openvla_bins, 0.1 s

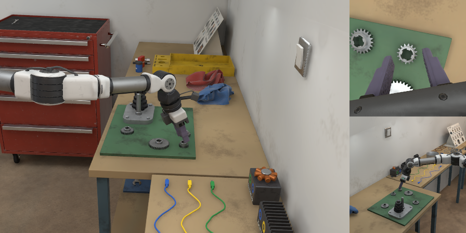R 28 67 1381, 29 80 52, 39 40 -83, 44. Camera 699, 4 -91 -42

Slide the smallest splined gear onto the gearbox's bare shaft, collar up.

129 129 129 128 128 128 102
